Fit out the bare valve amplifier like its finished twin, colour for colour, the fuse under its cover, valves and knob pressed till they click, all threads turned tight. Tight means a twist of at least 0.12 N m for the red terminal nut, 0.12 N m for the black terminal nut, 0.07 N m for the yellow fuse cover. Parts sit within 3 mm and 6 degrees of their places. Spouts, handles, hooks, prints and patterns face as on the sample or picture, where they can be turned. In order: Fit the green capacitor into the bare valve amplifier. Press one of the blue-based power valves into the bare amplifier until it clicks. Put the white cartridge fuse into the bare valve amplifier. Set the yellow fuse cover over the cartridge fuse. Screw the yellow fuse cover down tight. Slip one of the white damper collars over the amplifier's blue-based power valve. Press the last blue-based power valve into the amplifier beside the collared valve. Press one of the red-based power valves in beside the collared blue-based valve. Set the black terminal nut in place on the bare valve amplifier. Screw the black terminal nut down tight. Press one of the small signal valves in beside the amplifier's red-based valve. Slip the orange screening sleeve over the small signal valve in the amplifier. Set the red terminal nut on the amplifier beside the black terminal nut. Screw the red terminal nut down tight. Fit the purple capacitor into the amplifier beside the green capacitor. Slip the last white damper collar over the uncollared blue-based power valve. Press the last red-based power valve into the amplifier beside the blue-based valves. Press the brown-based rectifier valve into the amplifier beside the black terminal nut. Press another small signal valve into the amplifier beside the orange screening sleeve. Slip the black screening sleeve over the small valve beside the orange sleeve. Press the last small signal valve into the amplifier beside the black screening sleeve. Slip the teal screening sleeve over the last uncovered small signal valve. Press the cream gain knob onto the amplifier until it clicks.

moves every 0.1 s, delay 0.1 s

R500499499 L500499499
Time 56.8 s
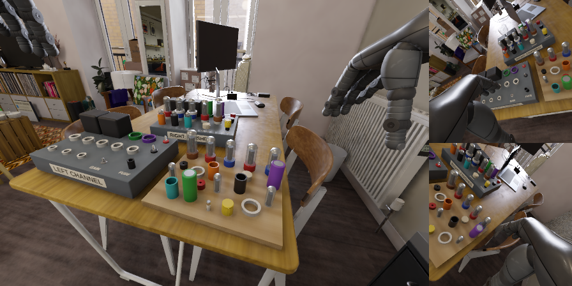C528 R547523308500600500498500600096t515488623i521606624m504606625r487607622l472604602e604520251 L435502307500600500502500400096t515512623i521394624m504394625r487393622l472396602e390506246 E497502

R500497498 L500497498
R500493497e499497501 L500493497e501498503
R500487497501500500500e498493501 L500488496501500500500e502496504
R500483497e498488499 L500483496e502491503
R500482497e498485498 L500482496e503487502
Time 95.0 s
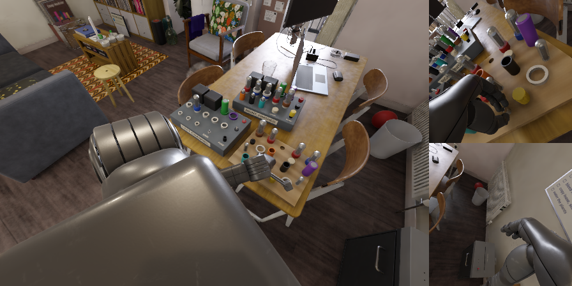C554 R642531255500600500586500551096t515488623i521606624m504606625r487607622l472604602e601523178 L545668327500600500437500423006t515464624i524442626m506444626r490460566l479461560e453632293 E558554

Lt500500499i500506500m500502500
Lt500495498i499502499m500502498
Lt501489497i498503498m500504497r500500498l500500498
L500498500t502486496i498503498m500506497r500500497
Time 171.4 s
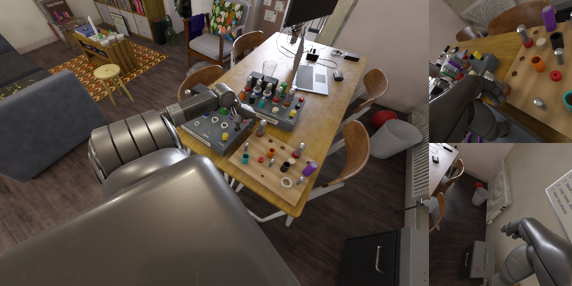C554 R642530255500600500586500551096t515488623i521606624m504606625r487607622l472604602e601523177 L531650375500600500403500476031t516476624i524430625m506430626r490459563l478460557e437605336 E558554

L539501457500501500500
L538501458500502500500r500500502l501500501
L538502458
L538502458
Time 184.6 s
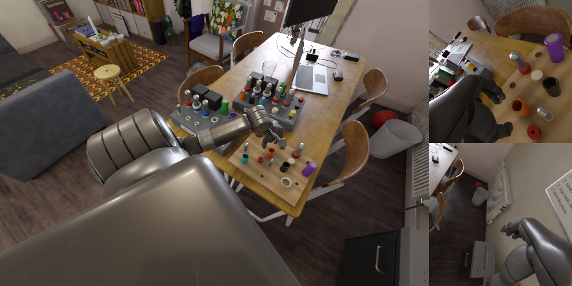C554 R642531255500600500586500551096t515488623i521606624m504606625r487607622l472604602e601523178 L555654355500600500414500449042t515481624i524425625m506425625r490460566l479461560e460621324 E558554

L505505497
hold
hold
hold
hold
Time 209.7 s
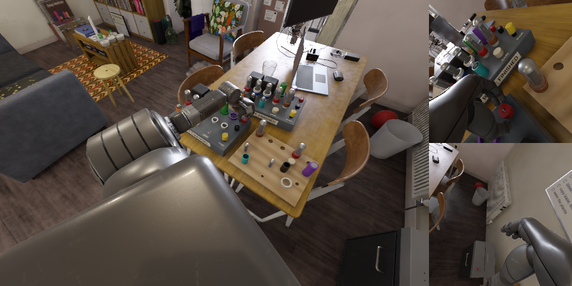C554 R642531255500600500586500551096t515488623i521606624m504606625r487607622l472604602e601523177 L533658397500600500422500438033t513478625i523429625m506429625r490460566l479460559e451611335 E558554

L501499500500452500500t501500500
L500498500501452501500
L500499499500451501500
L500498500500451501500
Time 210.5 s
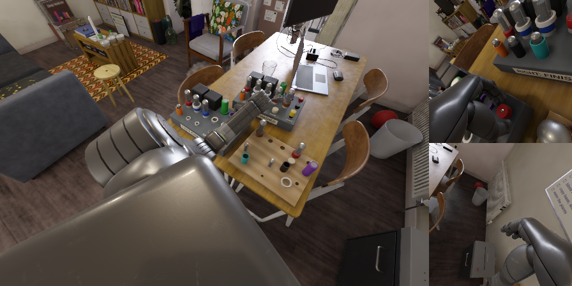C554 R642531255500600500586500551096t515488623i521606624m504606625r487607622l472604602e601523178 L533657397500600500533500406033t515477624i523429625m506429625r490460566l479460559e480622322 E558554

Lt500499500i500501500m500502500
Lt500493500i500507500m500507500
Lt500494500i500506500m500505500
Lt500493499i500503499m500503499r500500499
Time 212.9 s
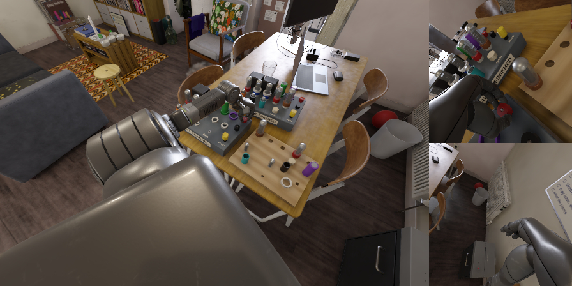C554 R642530255500600500586500551096t515488623i521606624m504606625r487607622l472604602e601523177 L533657397499600500409499459016t520469623i524436625m505439624r490457556l478458551e451608339 E558554

L501498497500541499500t492474489i498515495m501509496
L501498497500524499500t489475490i498515495
Lt487475490
hold
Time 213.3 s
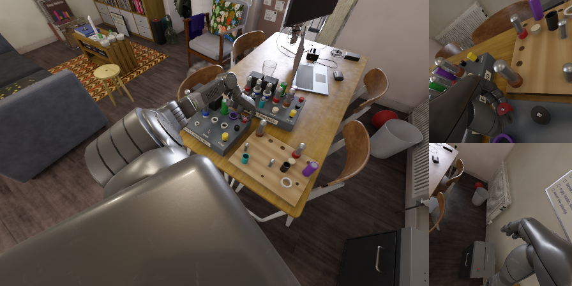C554 R642531254500600500586500551096t515488623i521606624m504606625r487607622l472604602e601523177 L533657397500600500401500511014t526467623i523436625m505440624r490457556l478458551e458602345 E558554

L500498496500501500500t485475489
Lt490480492i499513496m501506497
L500499497t494492498i500505499m500503499
L499500498500500500500t500501500i500499500m500499500
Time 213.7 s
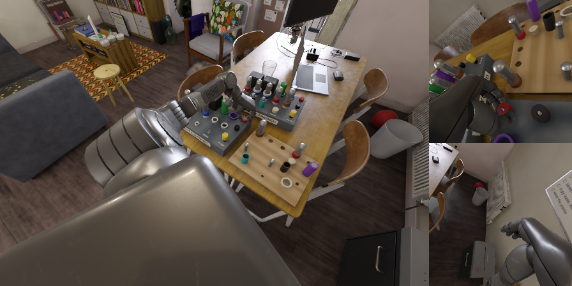C554 R642530254500600500586500551096t515488623i521606624m504606625r487607622l472604602e601523177 L533657397500600500401500512014t526467623i524436625m505440624r490457556l478458551e458602345 E558554

L499500499t500501500
L499499499t499502500i499498500m500497500
Lt499502500i500498500m500497500
L500496498t498506500i500495500m500493500r500500501l500500501
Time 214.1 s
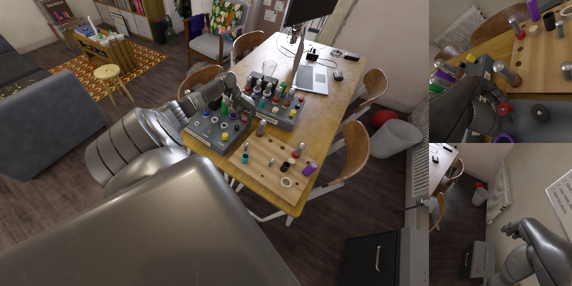C554 R642530254500600500586500551096t515488623i521606624m504606625r487607622l472604602e601523177 L532657397500600500401500512019t526469623i523433625m505439624r490457556l478458551e458602346 E558554

L500487498t494507501i500494500m501490501r500502504l501502503
L501476498t492505501i500498500m501493501r500501503l500501502
L508465491500500500500t493508501i500494500m501492501r500502506l500502505
L517460481t495508500m501493500l500501503
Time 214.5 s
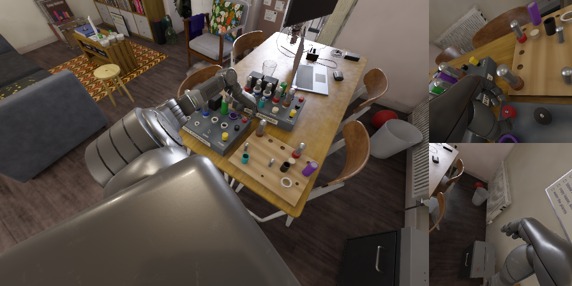C554 R642530254500600500586500551096t515488623i521606624m504606625r487607622l472604602e601523177 L533652397500600500401500512032t519476624i523428625m505429625r490459559l478459554e457601346 E558554

L528467468m501495500r500500504l500500503
L535481461500499500500t498503500r500500502l501500502
L540493456500497500500r500500502
L542499455500496500500r500500502
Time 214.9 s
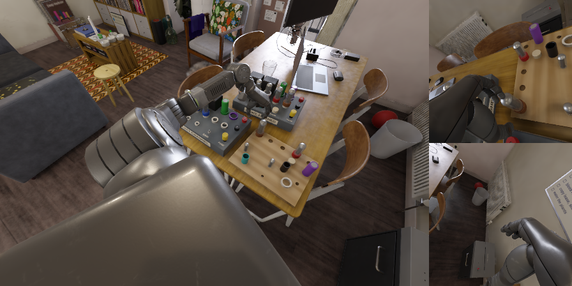C554 R642530255500600500586500551096t515488623i521606624m504606625r487607622l472604602e601523177 L544641384500600500401500511045t516483624i523423625m506423625r490459564l478460558e457600347 E558554

L542503455500495500500l500500501e522518487
L542505455500494500500r500500501
L541506455500492500500
L540506455500491499500l500501501
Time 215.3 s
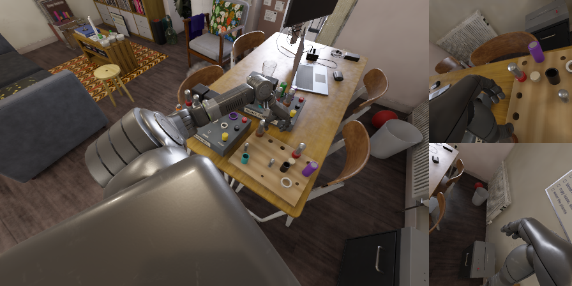C554 R642531255500600500586500551096t515488623i521606624m504606625r487607622l472604602e601523177 L561643366499600500400499504046t515484624i523423625m506423625r490460566l478460559e465607342 E558554

L540505455500489499500
L541505456500488500500
L541505456500486500500
L540506457500485500500
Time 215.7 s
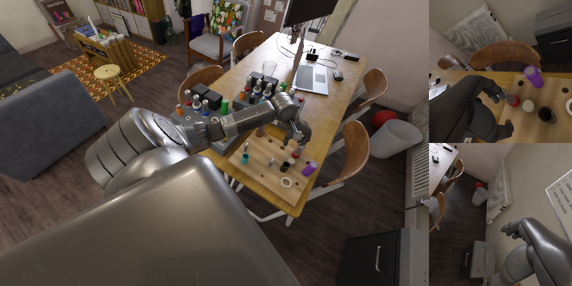C554 R641531254500600500586500551096t515488623i521606624m504606625r487607622l472604602e601523177 L577646348499600500401499488045t515484624i523423625m506423625r490460566l478461560e477614334 E558554

L536505460501486499500
L530504466501487500500
L522502475500490500500
L514501484500493500500
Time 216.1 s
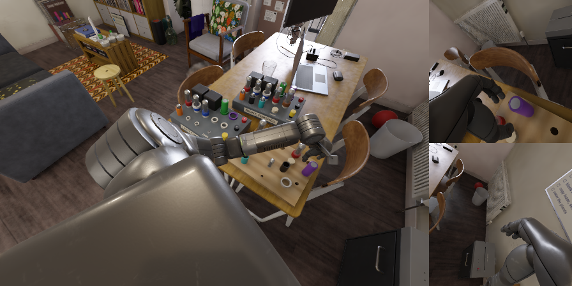C554 R641531255500600500586500551096t515488623i521606624m504606625r487607622l472604602e600523178 L591648332500600500405500469045t515484624i523423625m506423625r490460566l478461560e490619323 E558554

L506501493
L501500497
L499499500500500499500
hold
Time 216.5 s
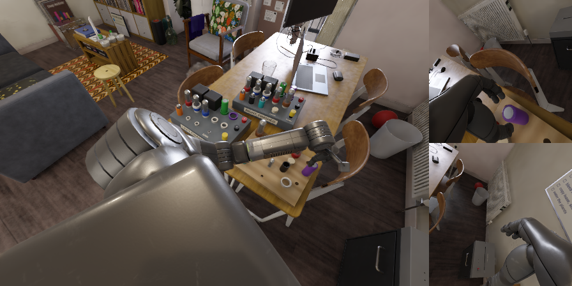C554 R641531254500600500586500551096t515488623i521606624m504606625r487607622l472604602e600523178 L594648329499600500406500465045t515484624i523423625m506423625r490460566l478461560e495619319 E558554

hold
L498505500
L498511500
L498516501
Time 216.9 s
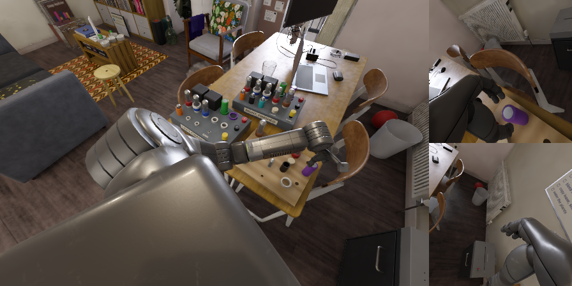C554 R641531254500600500586500551096t515488623i521606624m504606625r487607622l472604602e601523178 L594650329500600500406500465045t515484624i523423625m506423625r490460566l478461560e494619319 E558554

L499516501500500500500t500497500i500502500m500502500
L499512501t500491500i500508500m500508500
L499507500t500488500i500511500m500511500
L499503500t500496499i500501500m500501500
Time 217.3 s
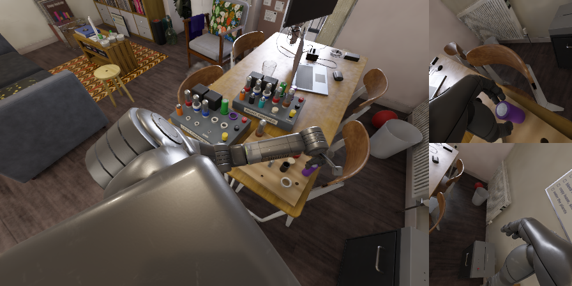C554 R641531254500600500586500551096t515488623i521606624m504606625r487607622l472604602e601523178 L594656330500600500406500465035t515478624i523428625m506428625r490460566l478461560e493620318 E558554

Lt501485496i499506498m500505498r500500498l501499498
Lt503470489i498513496m499512495r500500497
Lt504463484i498520494m499518493r500500497l501499497
Lt504465485r500500497
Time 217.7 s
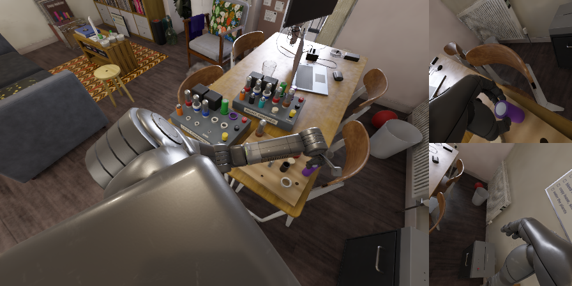C554 R641531254500600500586500551096t515488623i521606624m504606625r487607622l472604602e601523178 L594656330500600500406500465027t515473623i523430625m506431624r490460564l479460558e493621318 E558554

L499497500t504464485i498522494m500519493r500500497l500500498
L497489502r500500497l500500498
L494478505i498521494r500500497l500500498
L485469514t504467486i498518494m499516493l500499498
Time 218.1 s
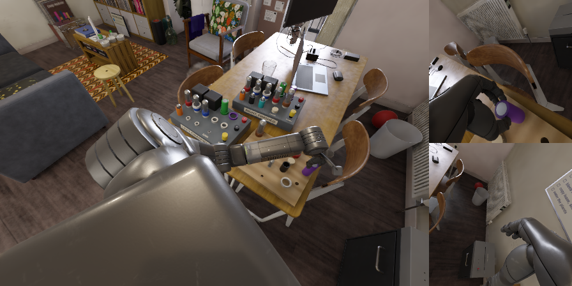C554 R641531255500600500586500551096t515488623i521606624m504606625r487607622l472604602e600523178 L593654330500600500406500465027t515473624i524431625m507432625r490460560l479460555e493621318 E558554

L475465524t503471489i497515495m499514494r500499497l500499498
L466469533t503474491i497514496m499512495l500499498
L461474537t503476492i498513496m499511496l500499498
L459480538t503477492r499499499
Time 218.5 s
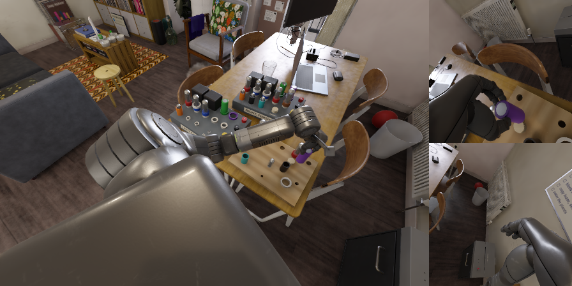C554 R641531254500600500586500551096t515488623i521606624m504606625r487607622l472604602e600523178 L583642341500600500406500465027t515473624i524431625m506432625r490459557l478459552e487618325 E558554

L458482539t502477493i498512497
L459484539i498513497r500499499
L458485540t503474491i498514496m500512495r500499499
L458485540t503473490
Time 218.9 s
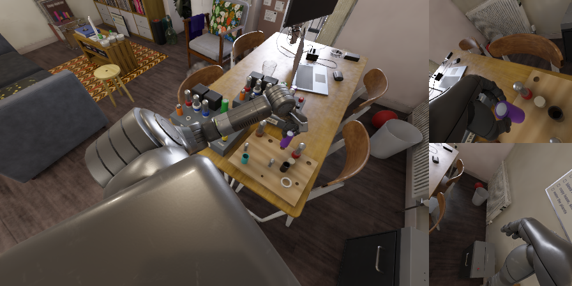C554 R641531254500600500586500551096t515488623i521606624m504606625r487607622l472604602e601523177 L567635357500600500406500465027t515474624i523431625m506432625r490458556l478458551e474615334 E558554

L458485539
L458485539t503471489i498516495m499513495
L458485539t503470489e472485510
L459485538m500514495
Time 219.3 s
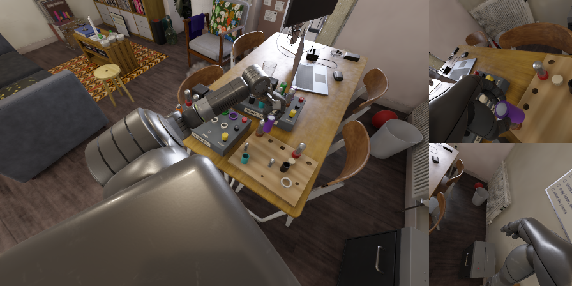C554 R642531254500600500586500551096t515488623i521606624m504606625r487607622l472604602e601523177 L550629373500600500406500465027t515473624i523431625m506432624r490457556l478458551e460608340 E558554

L459486538
L458487540
L458490539t503471490m500513495
L459499538
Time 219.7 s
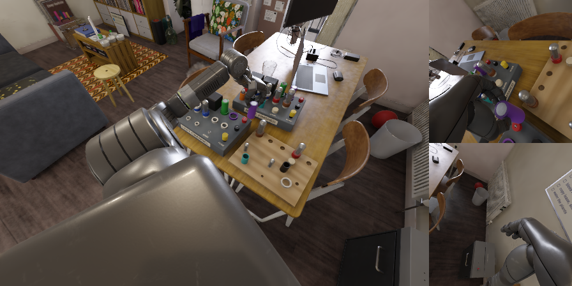C554 R642531255500600500586500551096t515488623i521606624m504606625r487607622l472604602e601523177 L534625390500600500406500465027t515473624i523431625m506432625r490457556l478458551e450602344 E558554

L462511535t503472490i499515496
L470523527
L480530517t503474491i498514496m499512496
L490529508
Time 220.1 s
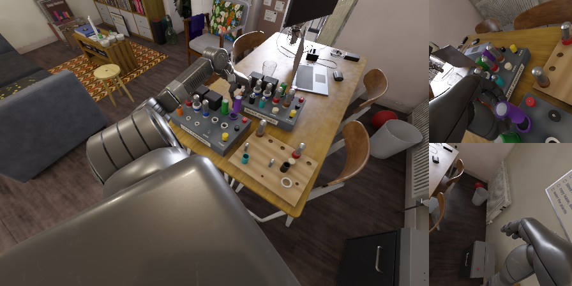C554 R642531255500600500586500551096t515488623i521606624m504606625r487607622l472604602e601523177 L521631403500600499406500465027t515473624i524431625m507432625r490457556l478458551e444599345 E558554

L496522502
L499512499
L500505499
L500501499
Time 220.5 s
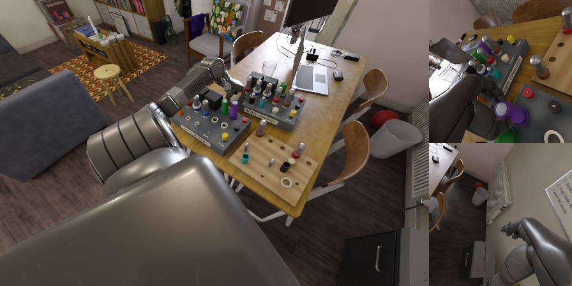C554 R642531254500600500586500551096t515488623i521606624m504606625r487607622l472604602e601523177 L519639405500600500406500465027t515474624i523431625m506432625r490457556l478458551e444601343 E558554

hold
hold
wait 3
L500497498
hold
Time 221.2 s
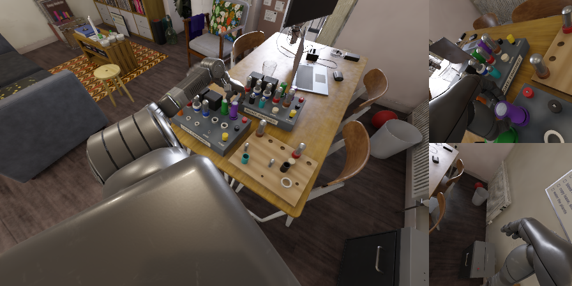C554 R642531255500600500586500551096t515488623i521606624m504606625r487607622l472604602e601523177 L519640405500600500406500465027t515474624i523431625m506432625r490457556l478458551e444601342 E558554

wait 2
L501500499
L501502500t503470489i498516495m500514494
L501505500t504464485i498520494m500517493
L500505500t504463483i498520493m500517492
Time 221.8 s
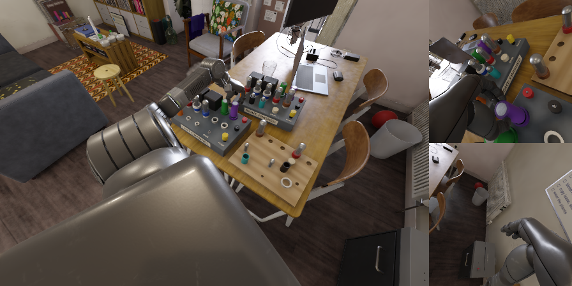C554 R642531255500600500586500551096t515488623i521606624m504606625r487607622l472604602e601523177 L519640405500600500406500465027t515473624i523431625m506432625r490457556l478458551e445602342 E558554

L500505499t504460483i497523493m499520492
L500504499
L499507498
L498509498
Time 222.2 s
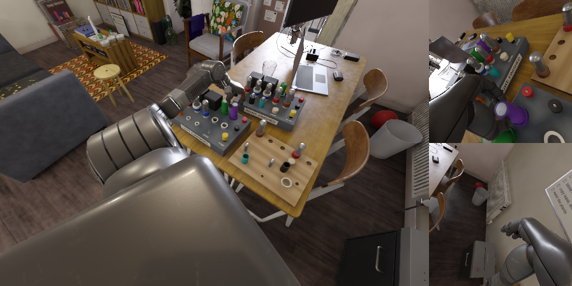C554 R642531255500600500586500551096t515488623i521606624m504606625r487607622l472604602e601523177 L520643406500600500406500465026t515473624i523431625m506433625r490457556l478458551e445602342 E558554

L498512498
L498514498
L497515498
L497516498
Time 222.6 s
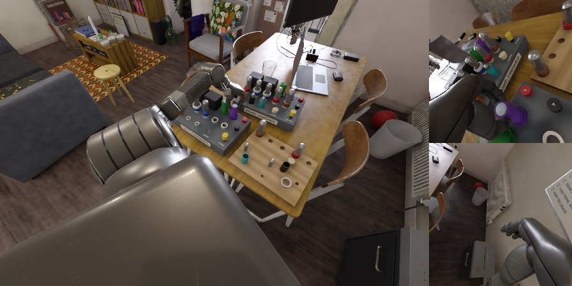C554 R642531255500600500586500551096t515488623i521606624m504606625r487607622l472604602e601523178 L520645406501600500406501465026t515473624i523431625m506433625r490457556l478458551e445603342 E558554

L497517498499500502500t505460482i498522493
hold
hold
L498509498499500501500t503469488i498516495m500515494
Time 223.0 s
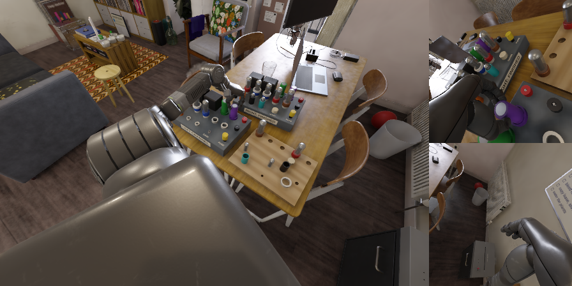C554 R642531255500600500586500551096t515488623i521606624m504606625r487607622l472604602e601524179 L520645407501600501407501464026t515473624i523431625m506433625r490457556l478458551e446603343 E558554

L499502498500500500500t501489498i499506499m500505499
L499500499t500501500i500499500m500499500
L499500499t500501500i500499500
L499499498t500501500i500498500m500499500
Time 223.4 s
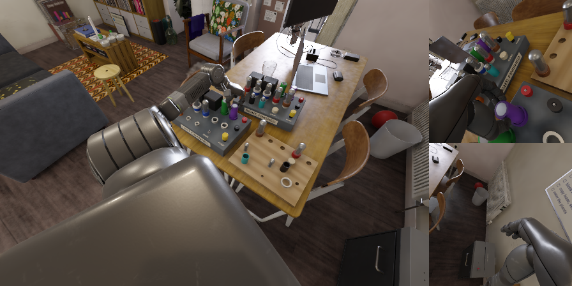C554 R642531255500600500586500551096t515488623i521606624m504606625r487607622l472604602e601523177 L519644405501600501407502464029t515475624i523430626m506431625r490457556l478458551e444603341 E558554

L500497498t500502500i500498500m500498500
L500488497t500507500i500495500m500495500r500501501l500501501
L503480494500502500500t500505500i500497500r500502503l500500502
L512482480500506500500t500508500i500493500m500491500r500502506l500500503
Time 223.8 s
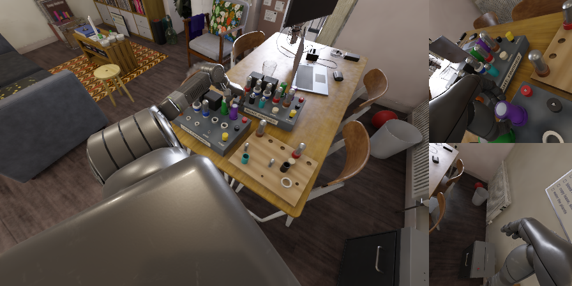C554 R642531255500600500586500551096t515488623i521606624m504606625r487607622l472604602e601523177 L519643405501600501407501464035t515478624i524427626m506428625r490458556l478459551e444603341 E558554

L522492463500511500500t500509500i500492500m500490500r500500505l500501504
L528502452500513500500t500507500i500494500m500494500r500500503l500501503e503512491
L529507450500514500500r500500502l501502504e506514490
L529510449499515500500r500500502
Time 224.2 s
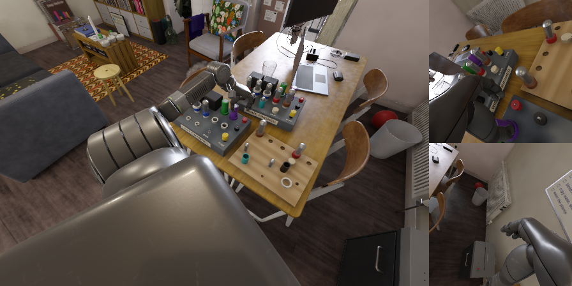C554 R642531255500600500586500551096t515488623i521606624m504606625r487607622l472604602e601523177 L527639393501600501403501476055t515488624i524418626m506418625r490459562l478460556e444604340 E558554

L529511450500515500500r500500502l501501503
L529511450500514500500r500500502
L529511450500514500500r500500502
L529511450499514500500
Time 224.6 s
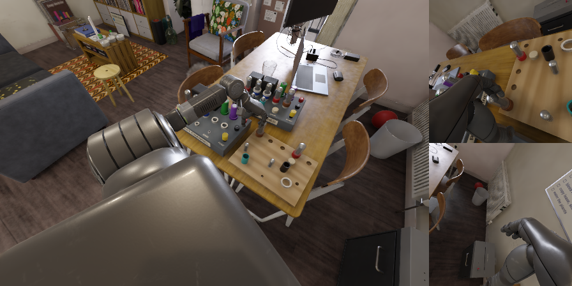C554 R642531255500600500586500551096t515488623i521606624m504606625r487607622l472604602e601523177 L538644373501600501400501497056t515489624i524418626m506418625r490460565l479461559e447609337 E558554

L529511450499515500500
L529511451500514500500
L529511451500515500500e524514490
L528511452500514500500
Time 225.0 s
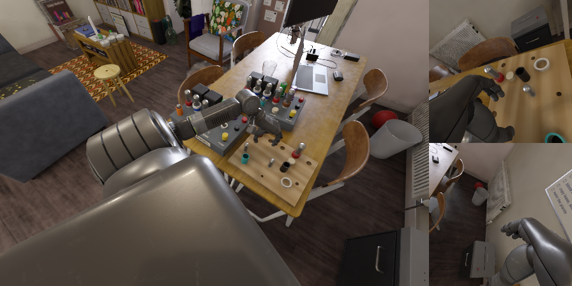C554 R642531255500600500586500551096t515488623i521606624m504606625r487607622l472604602e601523178 L549649352500600501401500517056t515489624i524418626m506418625r490459566l479461560e454614334 E558554

L529512451499514500500
L529514451499514500500
L527517453500514500500
L523519460500512500500
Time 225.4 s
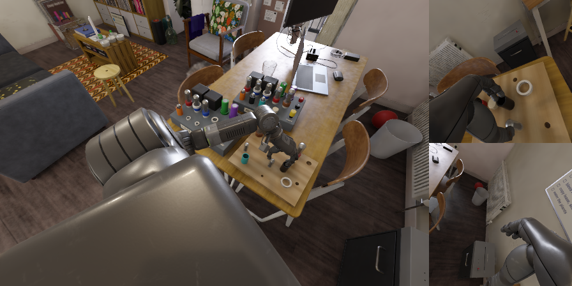C554 R642531255500600500586500551096t515488623i521606624m504606625r487607622l472604602e601523178 L561655333500600500407500536056t515489624i524418626m506418625r490459566l479461560e465619329 E558554

L518520468500509500500
L510518481500505499500
L504514490500503499500
L500508497
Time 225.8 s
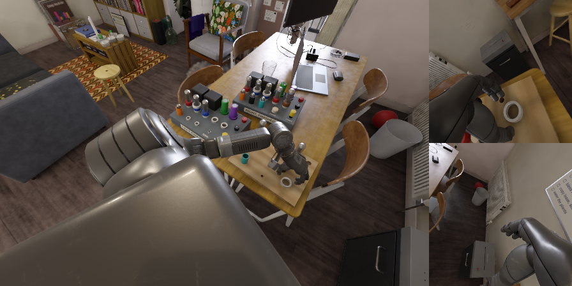C554 R641531255500600500586500551096t515488623i521606624m504606625r487607622l472604602e601523178 L568663320500600500412500548056t515489624i524418626m506418625r490459566l479461560e472622325 E558554

hold
hold
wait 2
L499500500
L499500501
